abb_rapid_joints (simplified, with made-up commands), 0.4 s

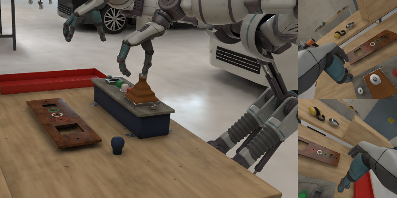R joints 126 30 -74 97 -119 91 -117, 821 -17 290, 0 0 -100, 100 0 0, 119, tips 21 -14 152, 30 130 154, 6 130 155. L joints -3 117 40 118 75 -61 66, 709 351 247, 1 0 -100, -98 -19 -1, 52, tips 21 -22 153, 30 -95 154, 5 -94 155. Torso joints 348. Base. Camera 1107 1714 606, -30 -90 -31, -95 30 6
T_ROB_R: MoveAbsJ [125.7,29.6,-74.2,97.2,-119.3,91.3,-116.9], v10, fine, tool0;
T_ROB_R: g_MoveTo 119.0;
T_ROB_R: Set_thumb [21.3,-13.6,151.9];
T_ROB_R: Set_index [29.9,129.6,153.6];
T_ROB_R: Set_middle [5.7,130.3,154.5];
T_ROB_L: MoveAbsJ [-3.2,116.9,40.2,118.5,74.9,-61.5,66.3], v10, fine, tool0;
T_ROB_L: g_MoveTo 52.4;
T_ROB_L: Set_thumb [21.2,-21.5,153.1];
T_ROB_L: Set_index [29.8,-94.5,154.3];
T_ROB_L: Set_middle [5.4,-94.2,154.8];
Set_torso [348.4];
Set_base [0.0,0.0,0.0];

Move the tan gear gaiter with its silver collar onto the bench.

T_ROB_R: MoveAbsJ [125.8,29.4,-74.3,97.0,-119.3,91.3,-116.9], v10, fine, tool0;
T_ROB_L: MoveAbsJ [-4.8,121.0,41.9,128.2,71.2,-64.1,80.4], v300, fine, tool0;
T_ROB_L: Set_thumb [21.3,-21.3,153.1];
T_ROB_L: Set_index [29.7,-94.7,154.7];
Set_base [-0.1,0.0,0.0];
